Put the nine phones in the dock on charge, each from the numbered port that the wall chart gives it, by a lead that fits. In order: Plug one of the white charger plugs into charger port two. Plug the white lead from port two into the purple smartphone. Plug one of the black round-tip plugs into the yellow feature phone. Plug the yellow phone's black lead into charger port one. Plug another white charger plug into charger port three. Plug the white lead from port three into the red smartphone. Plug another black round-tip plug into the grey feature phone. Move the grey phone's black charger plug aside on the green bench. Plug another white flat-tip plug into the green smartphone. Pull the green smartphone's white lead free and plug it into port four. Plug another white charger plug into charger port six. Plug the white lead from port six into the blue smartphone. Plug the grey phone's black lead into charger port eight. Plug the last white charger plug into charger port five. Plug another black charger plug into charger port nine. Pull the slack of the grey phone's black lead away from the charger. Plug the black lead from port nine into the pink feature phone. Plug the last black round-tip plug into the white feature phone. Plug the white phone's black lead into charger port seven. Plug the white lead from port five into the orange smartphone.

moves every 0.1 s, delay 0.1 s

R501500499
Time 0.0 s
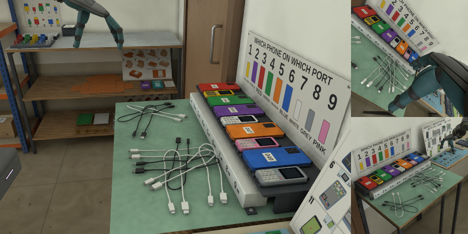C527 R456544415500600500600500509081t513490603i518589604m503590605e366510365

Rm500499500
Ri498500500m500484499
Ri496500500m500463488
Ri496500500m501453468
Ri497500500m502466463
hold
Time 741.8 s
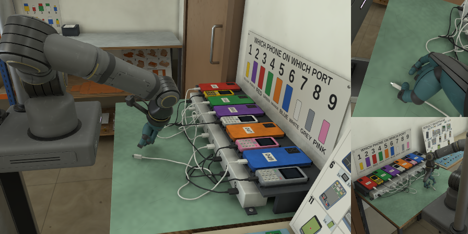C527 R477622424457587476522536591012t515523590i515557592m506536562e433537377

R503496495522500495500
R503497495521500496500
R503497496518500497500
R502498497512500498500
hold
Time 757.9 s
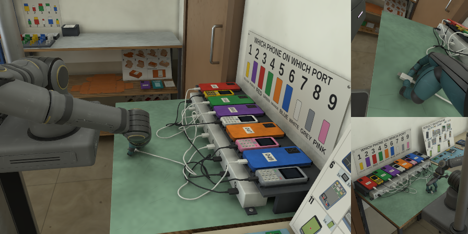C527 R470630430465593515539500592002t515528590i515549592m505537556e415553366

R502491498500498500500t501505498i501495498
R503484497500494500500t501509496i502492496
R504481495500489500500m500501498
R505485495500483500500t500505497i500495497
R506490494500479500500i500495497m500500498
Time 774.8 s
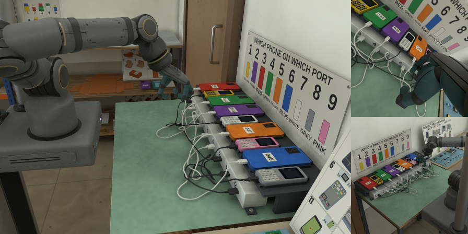C527 R498586431489599505599510512022t513515590i514563591m505537562e417539372

R484492502497480490500
R489494502499486493500
R495497501499492496500
hold
R500500500500499500500
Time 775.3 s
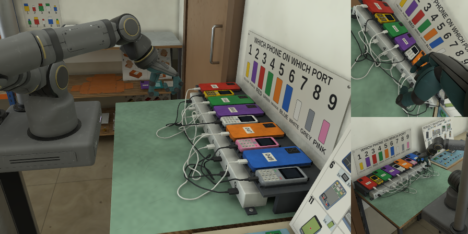C527 R494584432500600500594500533022t513515590i514563591m505537562e412546369

hold
hold
R501500500
hold
hold
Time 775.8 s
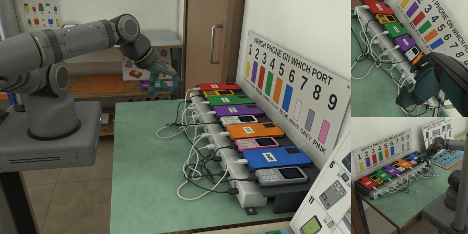C527 R494584432500600500594500533022t513515590i514563591m505537562e412546369

hold
hold
hold
hold
hold
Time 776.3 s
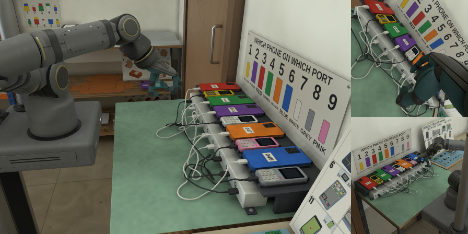C527 R494584432500600500594500533022t513515590i514563591m505537562e412546369

done
